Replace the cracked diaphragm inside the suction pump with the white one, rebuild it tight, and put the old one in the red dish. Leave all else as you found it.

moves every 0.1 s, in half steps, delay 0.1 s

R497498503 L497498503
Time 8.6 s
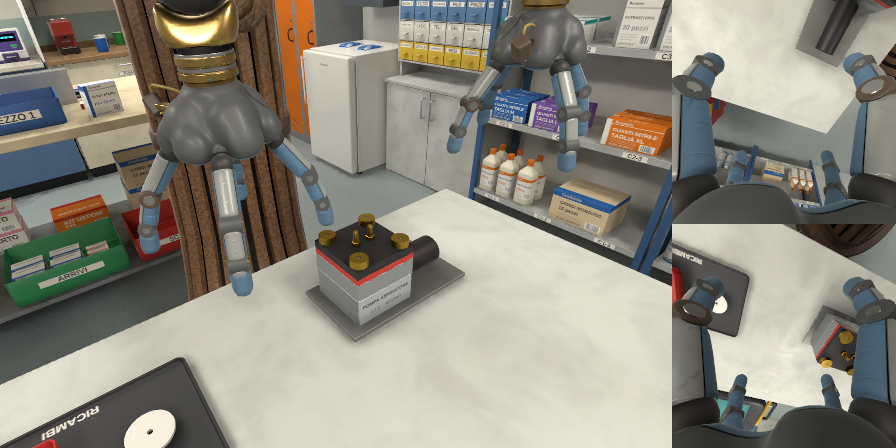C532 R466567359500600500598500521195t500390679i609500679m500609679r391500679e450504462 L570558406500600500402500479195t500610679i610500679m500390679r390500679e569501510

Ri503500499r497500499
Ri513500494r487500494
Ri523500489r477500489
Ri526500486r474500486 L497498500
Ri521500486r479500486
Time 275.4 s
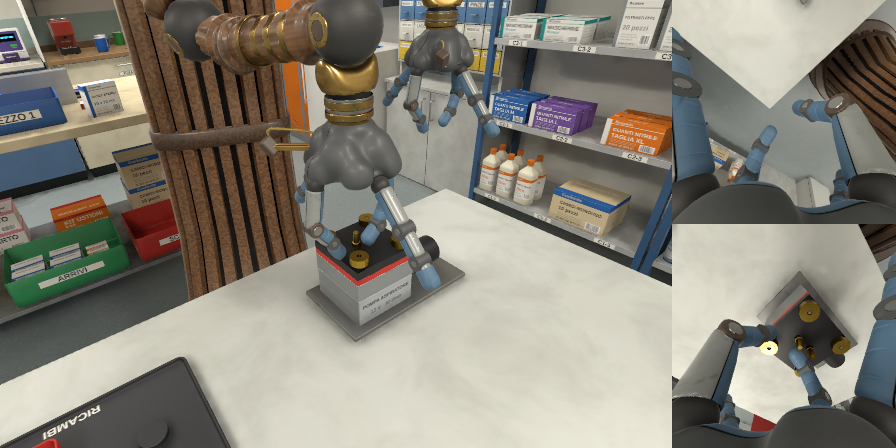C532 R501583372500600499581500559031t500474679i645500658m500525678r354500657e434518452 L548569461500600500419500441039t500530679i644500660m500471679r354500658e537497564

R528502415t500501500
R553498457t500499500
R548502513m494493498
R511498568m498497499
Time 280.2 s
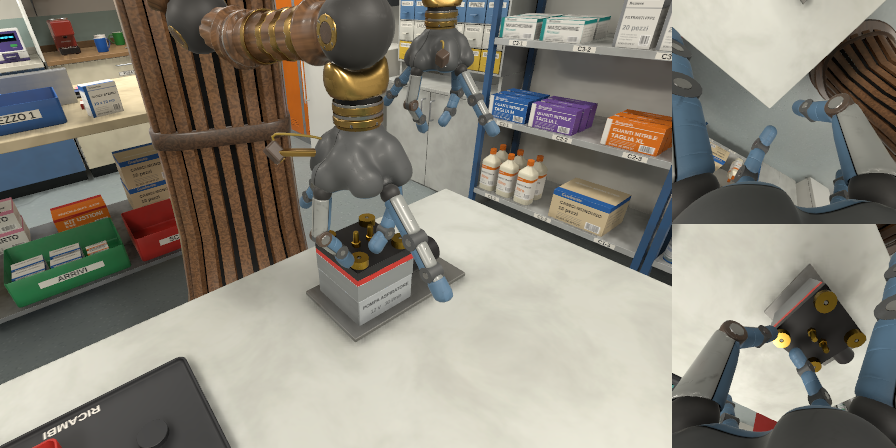C532 R504584367500600500581500559030t500475679i646500658m500525679r354500657e438514448 L548569461500600500419500441039t500530679i644500660m500471679r354500658e537498564

R497500497
hold
hold
hold
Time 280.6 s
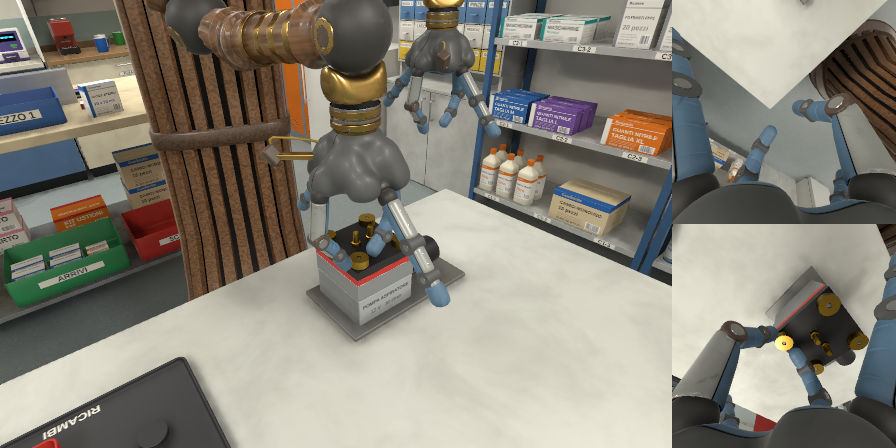C532 R504584366500600500581500559030t500475679i646500658m500525679r354500657e438514448 L548569460500600500419500441039t500530679i644500660m500471679r354500658e537498564

hold
R474498513
R460500515
R487500477
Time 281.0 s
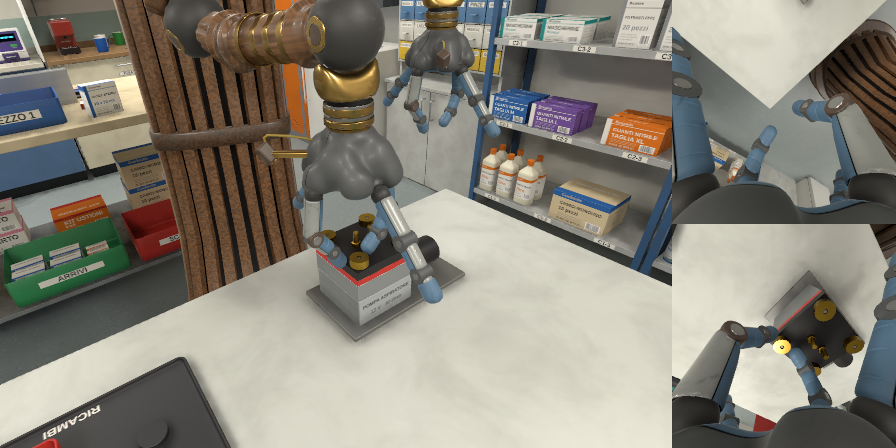C532 R501584368500600500581500559030t500475679i646500658m500525679r354500657e436516449 L548569460500600500419500441039t500530679i644500660m500471679r354500658e537498564

R527498437
R551498461
R551500511m491493498e531470496
R516498564e498514551
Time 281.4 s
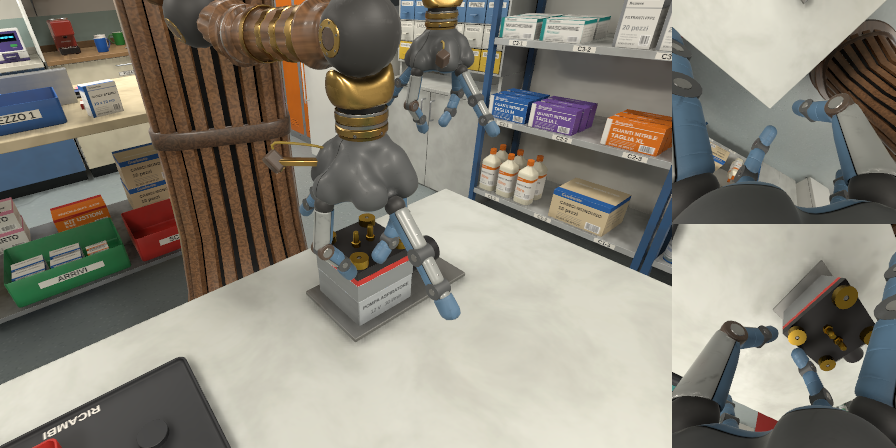C532 R507584362500600501581500559032t500475679i646500658m501527679r354500657e440511442 L548569460500600500419500441039t500530679i644500660m500471679r354500658e537498564

R470496585m500499500e464548574
R443500553
R448508496t500503498
R487502439
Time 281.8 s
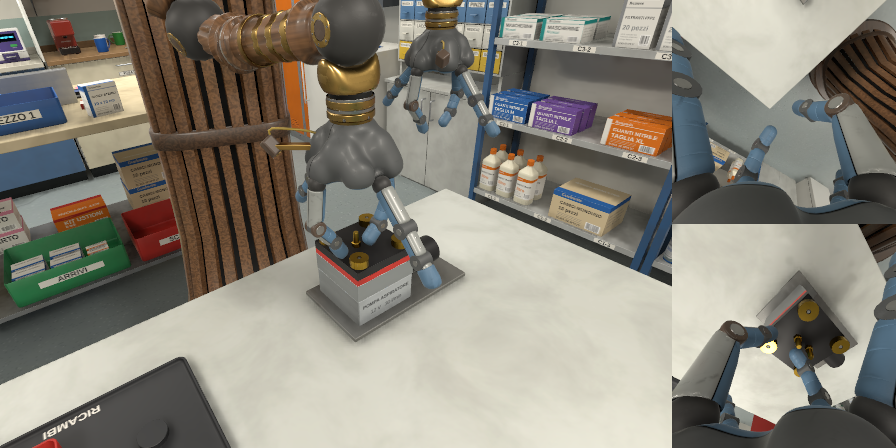C532 R501583372500600499581501559031t500475679i646500658m500525679r354500657e435518453 L548569461500600500419500441039t500530679i644500660m500471679r354500658e537498564

R529502416t500499500
R547500454t500499501
R538500509m495497499
R502496564m499499499e489522551
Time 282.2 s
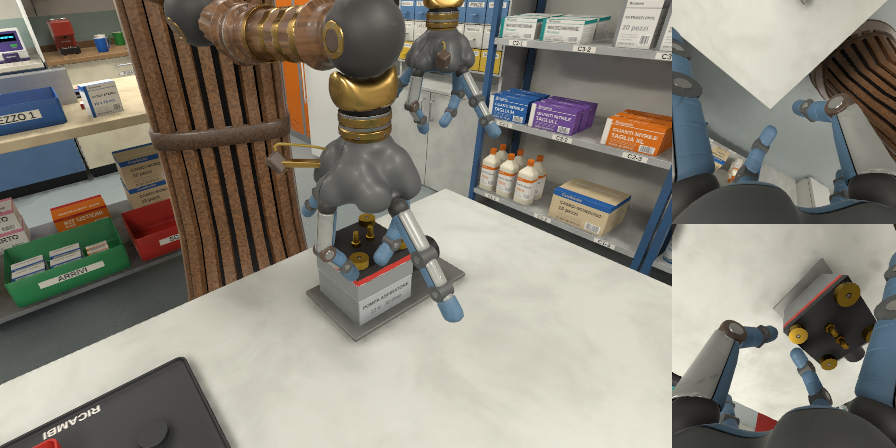C532 R507585361499600501581500559032t500474679i646500658m501526679r354500657e441510442 L548569460500600500419500441039t500530679i644500660m500471679r354500658e537498564

R464494585e463548575
R446498550e461542547
R455504495t500505498e482516501
R491502440e520474454
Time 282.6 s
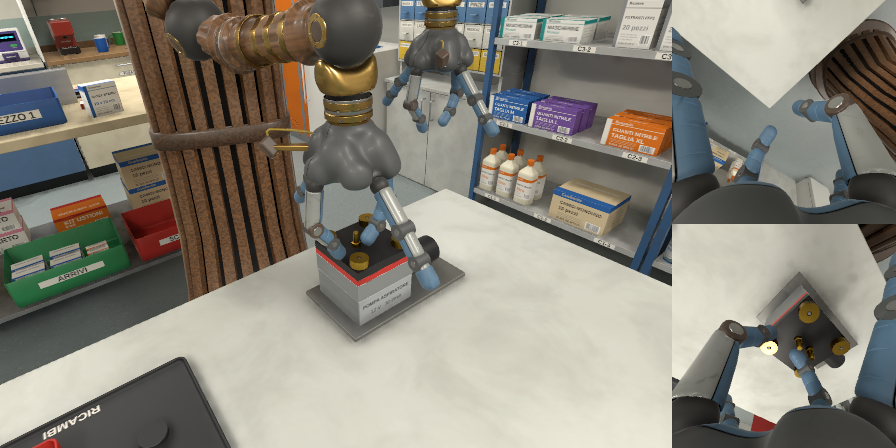C532 R500584371500600499581500559031t500474679i646500658m500525679r354500657e434518452 L547569461500600500419500441039t500530679i644500660m500471679r354500658e537498564

R532502419e548444428
R549498455e543450449
R536500510m495497499
R502496564m499499500
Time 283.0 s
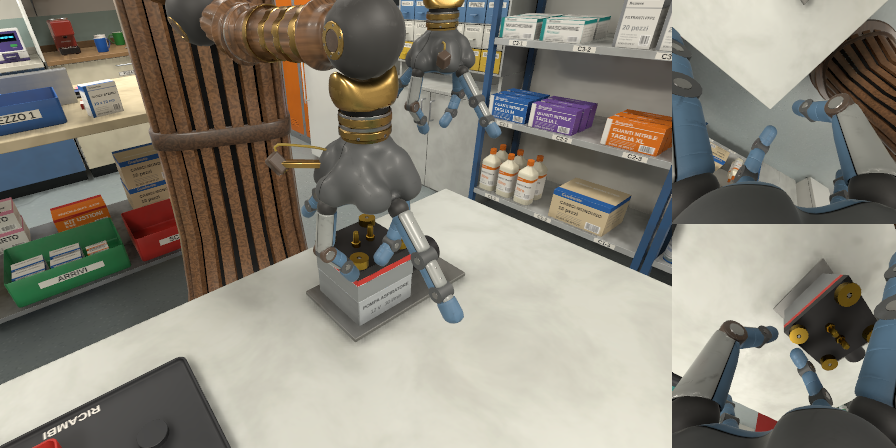C532 R507585361500600501581500559031t500475679i646500658m500526679r354500657e441510442 L548569460500600500419500441039t500530679i644500660m500471679r354500658e537498564

R464494585
R446498550t500501500
R455504498
R491502440e524472459
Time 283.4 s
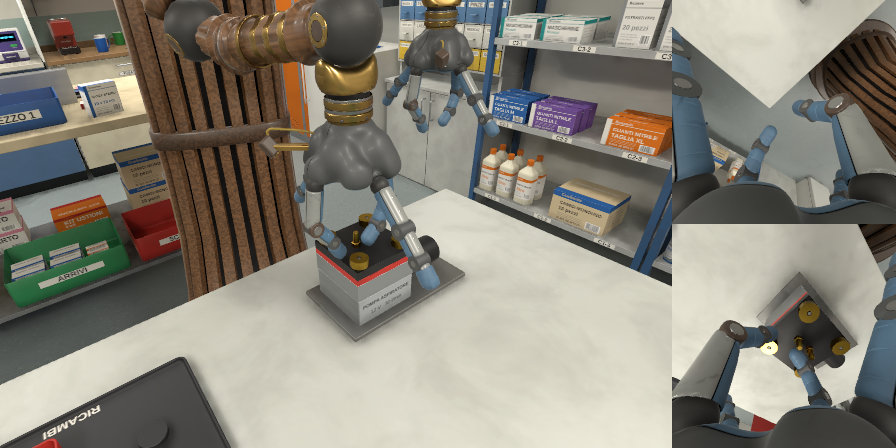C532 R500583371500600499581500559031t500475679i646500658m500525679r354500657e434518452 L548569461500600500419500441039t500530679i644500660m500471679r354500658e537498564

R530502418e551442431
R546498458e543452452
R535502506m495497500e520480492
R508500539m499499500
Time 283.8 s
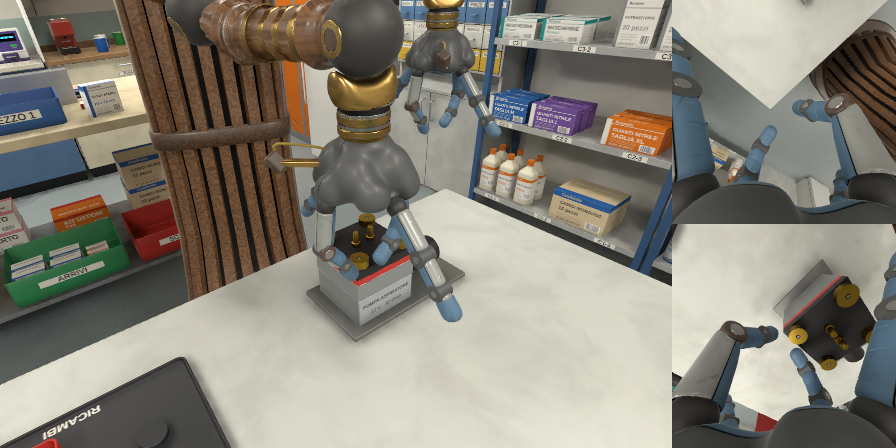C532 R507585361500600501581500559031t500475679i646500658m500526679r354500657e441510442 L548570460500600500419500441039t500530679i644500660m500471679r354500658e537498564

R480498543
R471502524
R480504505t500501499
R490506495
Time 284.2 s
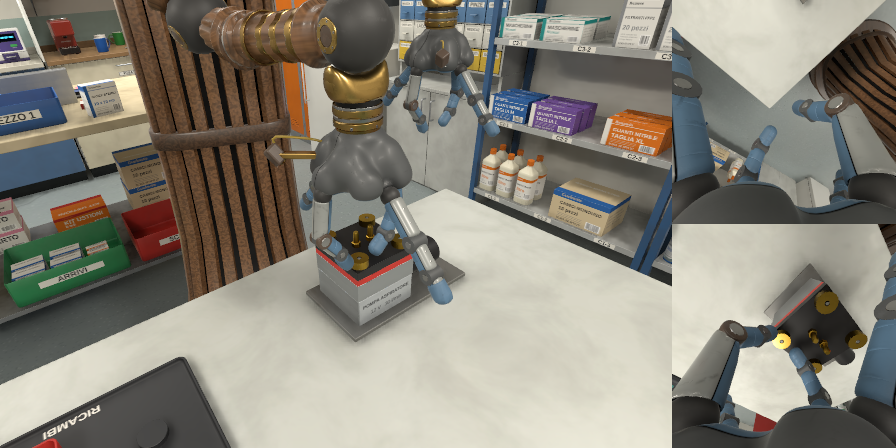C532 R504585367500600500581500559031t500475679i646500658m500525679r354500657e438514448 L548569461500600500419500441039t500530679i644500660m500471679r354500658e537498564

R497502497
hold
hold
R494498503500462500500t500502500m500497500
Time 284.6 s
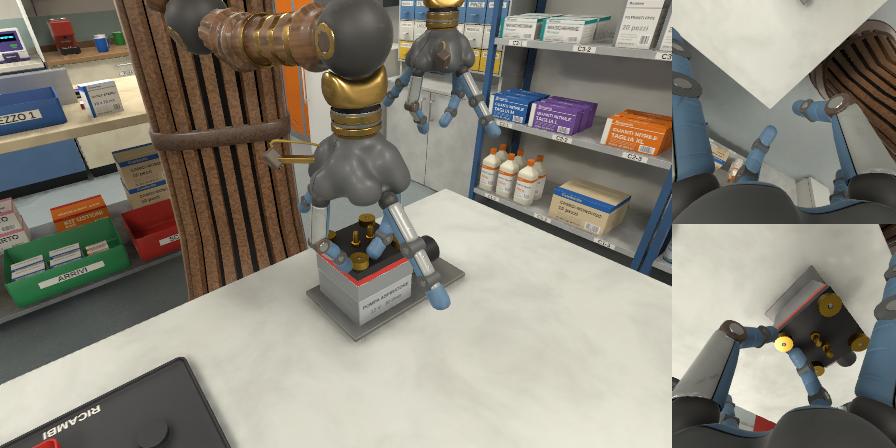C532 R504585366500600500581500559030t500475679i646500658m500525679r354500657e438514447 L548569460500600500419500441039t500530679i644500660m500471679r354500658e537498564

R496498501500430500500t500508500m500491500
R497498500500448500500t500511500m500488500e495502491
R499498501499488499500t500502499m500495498r501500501
R499500501499538499500t500508494i495500504m500485490r504500504
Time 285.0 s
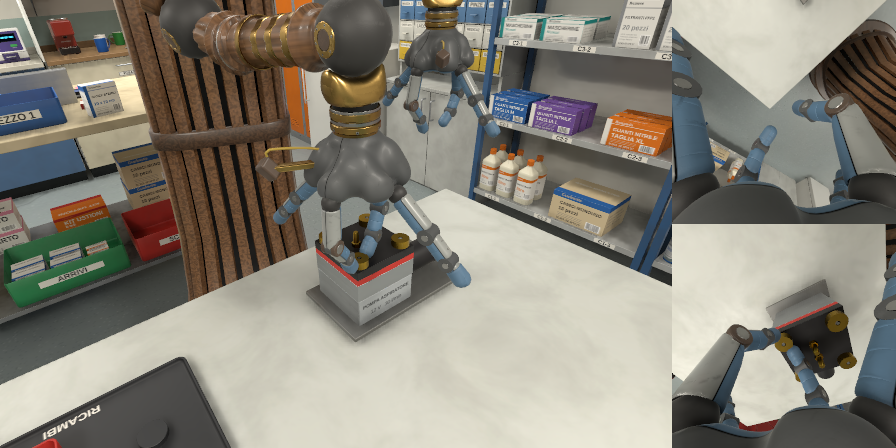C532 R504585367500600500557500582021t500480680i646500658m500520681r354500657e436516446 L548569460500600500419500441039t500530679i644500660m500471679r354500658e537498564

R499502501500578500500t500517488i492500506m500474481r507500506
R499498501500594500500t500520487i492500506m499470479r509500507e525480512
R497496503500590500500i492500506m496471480r510500508
R496496504500556500500t500521488i492500506m495470481r507500505
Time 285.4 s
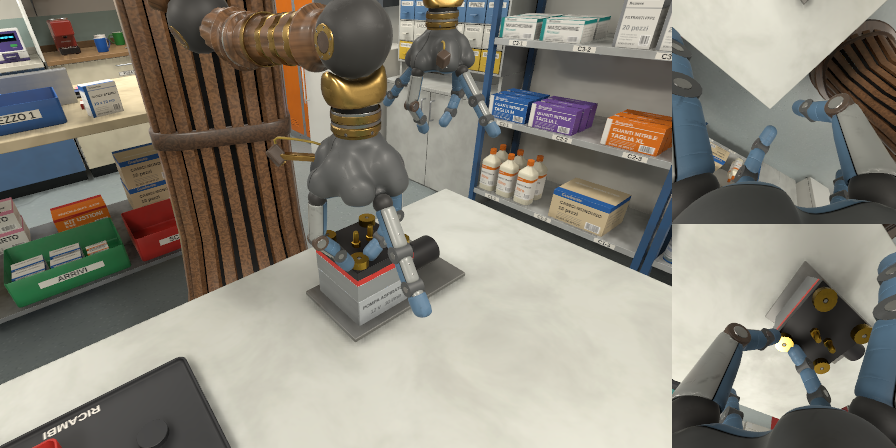C532 R504585366500600500592500540019t500480678i638500664m504519678r365500666e438514448 L548569460500600500419500441039t500530679i644500660m500471679r354500658e537498564

R497496506500520500500t500520488i492500505m492470481
Ri492500505m491470480r502500501
Ri492500505m494470480r504500502
Rt500515491i495500503m496477486r503500502
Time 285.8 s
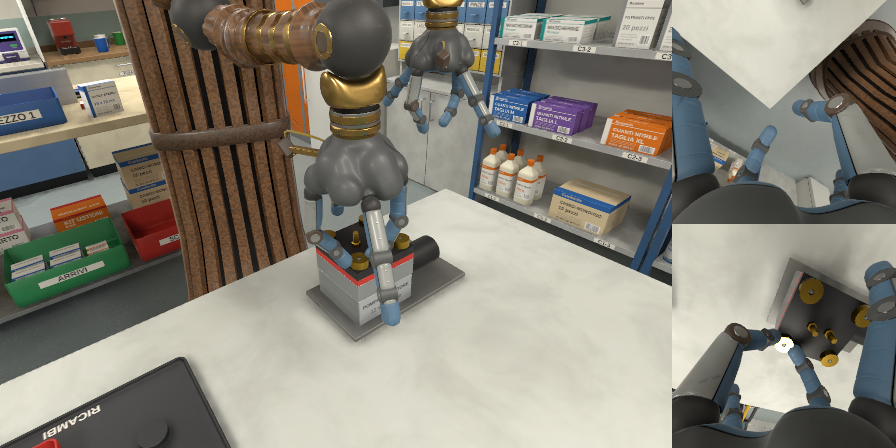C532 R504585366500600500597500524019t500480678i628500670m503519678r370500670e440513449 L548569460500600500419500441039t500530679i644500660m500471679r354500658e537498564

Rt500505497i501500499m499492496r499500500
R497494503t500499500i505500497m500501500
Rt500499500m500501500r498500499
R497494503t500499500m500501500
